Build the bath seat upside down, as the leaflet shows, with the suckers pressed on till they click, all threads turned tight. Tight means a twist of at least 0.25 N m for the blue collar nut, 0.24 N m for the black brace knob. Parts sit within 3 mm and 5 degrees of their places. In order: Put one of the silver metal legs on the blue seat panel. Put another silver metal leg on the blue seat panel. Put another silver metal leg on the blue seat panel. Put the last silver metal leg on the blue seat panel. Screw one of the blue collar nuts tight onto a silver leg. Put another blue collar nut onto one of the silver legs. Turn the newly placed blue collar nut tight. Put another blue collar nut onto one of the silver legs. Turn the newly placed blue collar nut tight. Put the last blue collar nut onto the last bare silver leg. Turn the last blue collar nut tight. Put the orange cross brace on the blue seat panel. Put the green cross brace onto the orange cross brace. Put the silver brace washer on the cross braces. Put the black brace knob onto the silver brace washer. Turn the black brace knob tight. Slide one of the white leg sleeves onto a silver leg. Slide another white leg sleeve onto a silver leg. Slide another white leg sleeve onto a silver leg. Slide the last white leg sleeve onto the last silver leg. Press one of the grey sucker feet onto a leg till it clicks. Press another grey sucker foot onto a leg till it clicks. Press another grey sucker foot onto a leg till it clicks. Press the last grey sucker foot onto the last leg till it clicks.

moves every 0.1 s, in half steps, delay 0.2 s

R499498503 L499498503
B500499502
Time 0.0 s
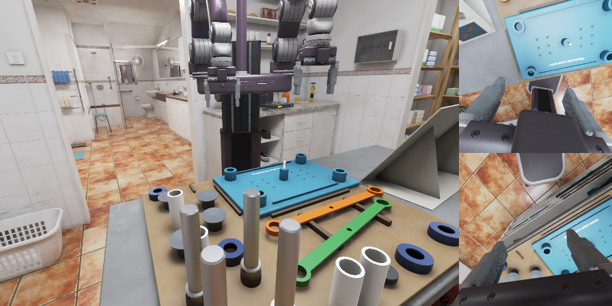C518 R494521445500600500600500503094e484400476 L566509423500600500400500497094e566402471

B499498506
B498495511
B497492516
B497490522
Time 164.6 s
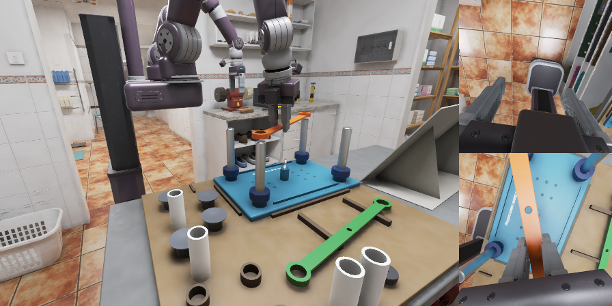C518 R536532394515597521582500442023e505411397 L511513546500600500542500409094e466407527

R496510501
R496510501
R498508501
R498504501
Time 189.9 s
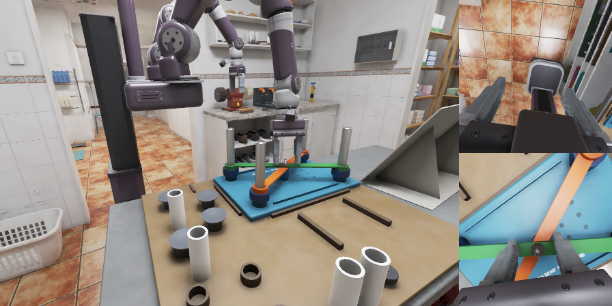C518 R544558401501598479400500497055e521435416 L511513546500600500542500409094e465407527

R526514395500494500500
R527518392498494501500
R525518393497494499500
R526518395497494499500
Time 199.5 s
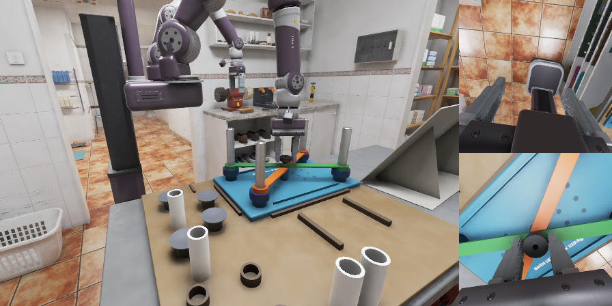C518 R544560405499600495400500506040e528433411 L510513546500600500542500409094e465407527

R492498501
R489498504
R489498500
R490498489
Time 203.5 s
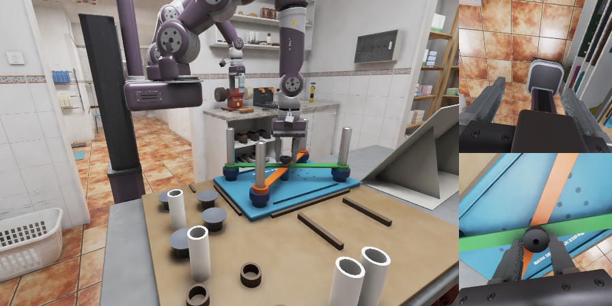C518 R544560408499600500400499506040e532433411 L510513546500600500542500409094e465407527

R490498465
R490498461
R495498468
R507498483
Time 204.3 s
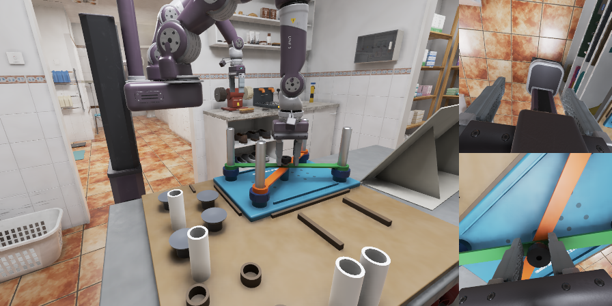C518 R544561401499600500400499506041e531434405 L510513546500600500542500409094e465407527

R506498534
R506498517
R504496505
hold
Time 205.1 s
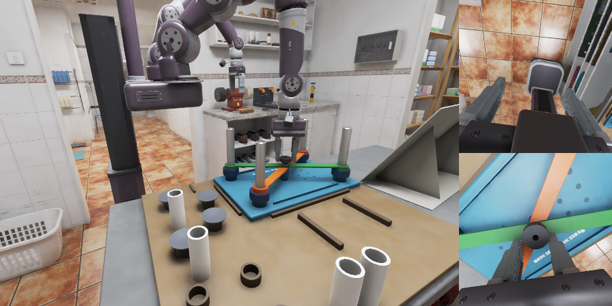C518 R545561409499600500400499506041e532434412 L510513546500600500542500409094e465407527

R489498470
R490498461
R493498462
R502498476
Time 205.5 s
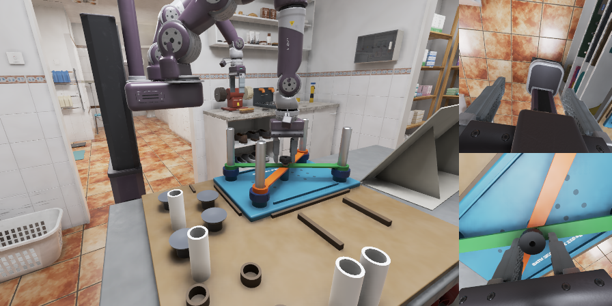C518 R543561406500600500400500506040e532433409 L511513546500600500542500409094e465407527

R512498493
R514498514
R508498533
R508498540
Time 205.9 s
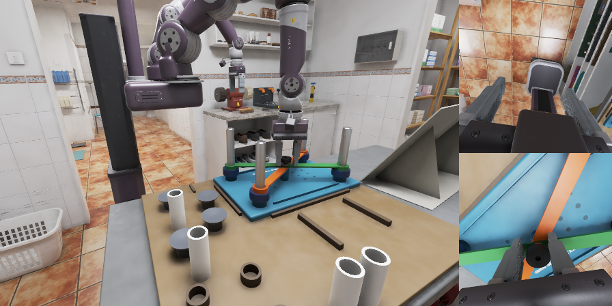C518 R544561401500600500400500506040e531434405 L510513546500600500542500409094e465407527

R505496538
R494496525
R484496508
R482498485
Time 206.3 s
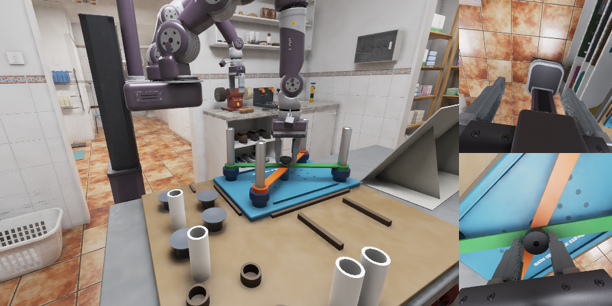C518 R544561408499600500400499506041e532434411 L510513546500600500542500409094e465407527

R488498468
R490498461
R491498463
R503498478
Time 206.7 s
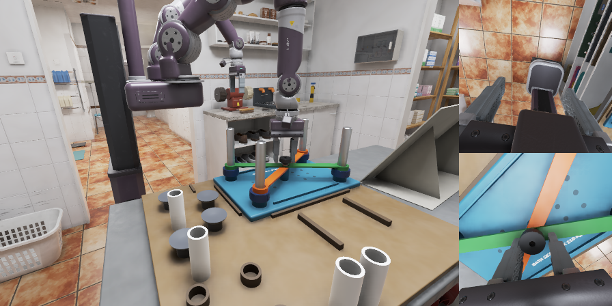C518 R543561406500600500400500506041e531433409 L511513546500600500542500409094e465407527

R513498495
R514498514
R507498531
R508498540
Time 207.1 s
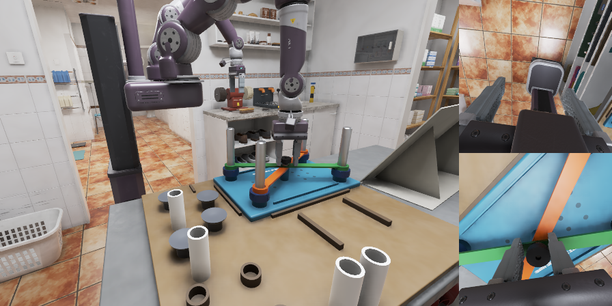C518 R544561401500600500400500506040e531434405 L510513546500600500542500409094e465407527

R505498538
R494498525
R484498508
R482498485
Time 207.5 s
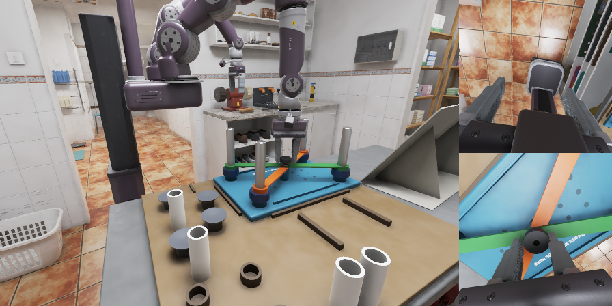C518 R544561408499600500400499506041e532434411 L510513546500600500542500409094e465407527

R488498468
R490498461
R493498462
R502498476
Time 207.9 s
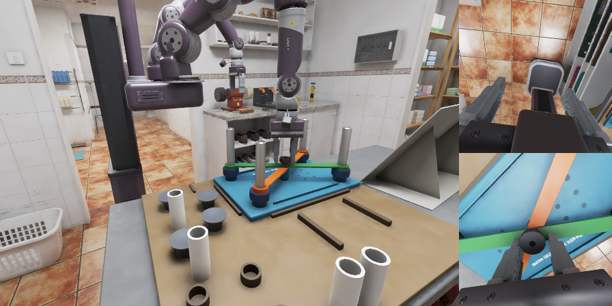C518 R543561406500600500400500506041e532433409 L511513546500600500542500409094e465407527

R512498493
R514498516
R508498533
R508498540
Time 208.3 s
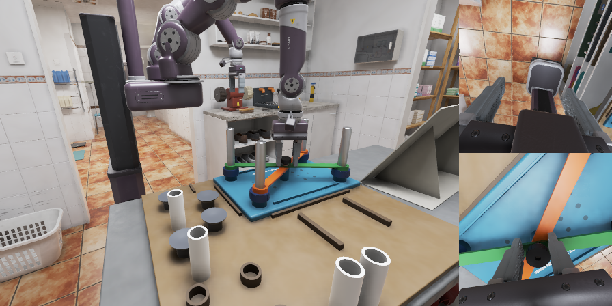C518 R544561401500600500400500506040e531434405 L510513546500600500542500409094e465407527

R505498538
R494498525
R484498508
R482498485
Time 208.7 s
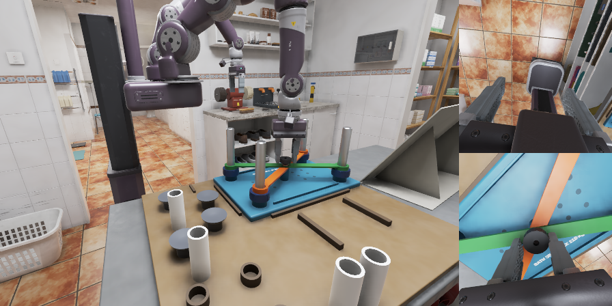C518 R544561408499600500400499506041e532434411 L510513546500600500542500409094e465407527

R488498468
R490498461
R493498462
R502498476
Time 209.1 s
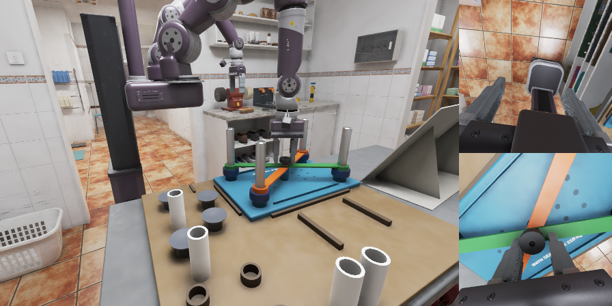C518 R543561406500600500400500506041e532434409 L511513546500600500542500409094e465407527

R512496493
R514496514
R508498533
R507498542
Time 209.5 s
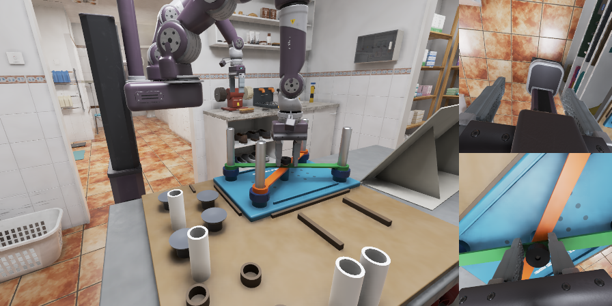C518 R544561401500600500400500506040e531434405 L510513546500600500542500409094e465407527

R505498538
R494498525
R484498510
R483498487
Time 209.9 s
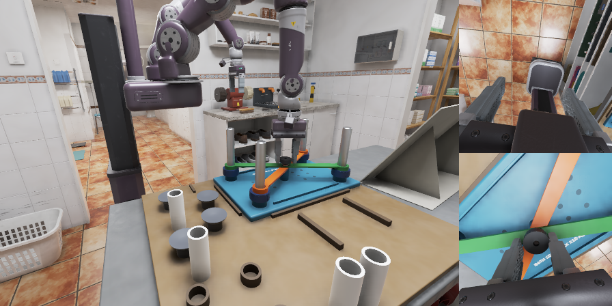C518 R544561408499600500400499506041e532434410 L510513546500600500542500409094e465407527

R488498468
R490498461
R492498460
R503498473
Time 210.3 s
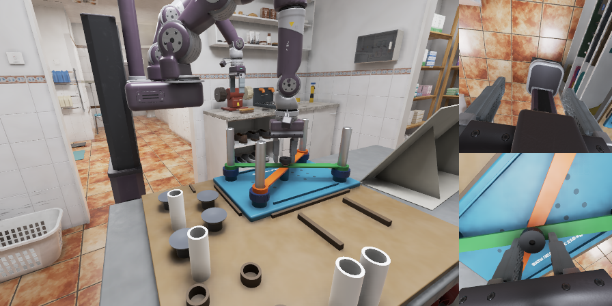C518 R543561406500600500400500506040e531434409 L511513547500600500542500409094e465407527

R516498492
R516498514
R507498531
R509498542
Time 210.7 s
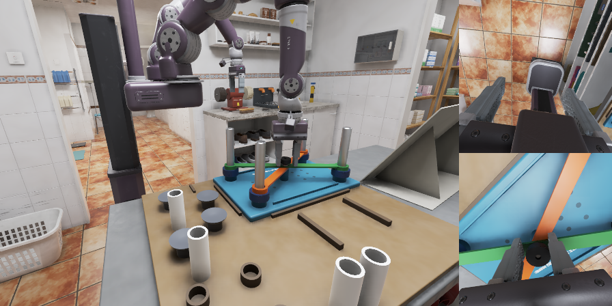C518 R544561401500600500400500506041e531434405 L510513546500600500542500409094e465407527

R504498541
R493498528
R483498512
R483498489
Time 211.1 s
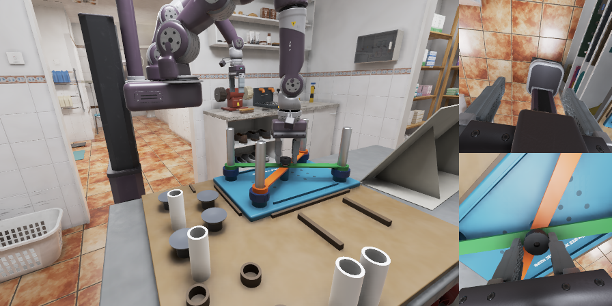C518 R544561407499600500400499506041e532434410 L510513546500600500542500409094e465407527

R488496468
R490498461
R493500462
R504500475
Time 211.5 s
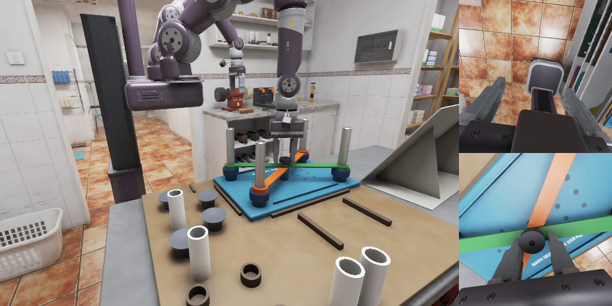C518 R543561406500600500400500506041e531433409 L511513546500600500542500409094e465407527

R516498492
R516496514
R506498530
R501498525
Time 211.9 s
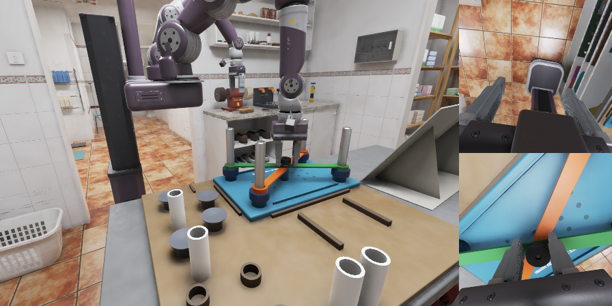C518 R544561401499600500400499506041e531434405 L510513546500600500542500409094e465407527

R495498515
hold
hold
hold
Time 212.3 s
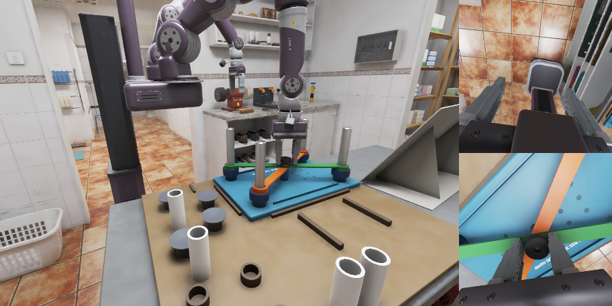C518 R544561405499600500400499506040e531434408 L511513546500600500542500409094e465407527

hold
hold
R498498501500500500460
hold
